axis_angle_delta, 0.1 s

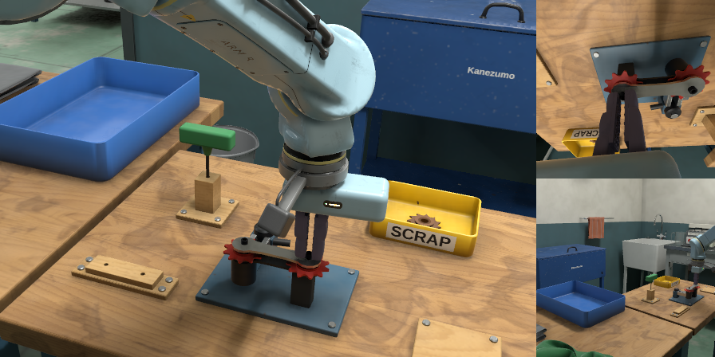R 521 -311 888, 0 0 -100, -12 99 0, 6. Camera -14 -439 1272, 83 27 -48, 33 -94 4

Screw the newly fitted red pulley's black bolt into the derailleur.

position: 0.2 0.1 -0.1; rotation: 0.02 0.01 -1.00 28.0; gripper: 0.0
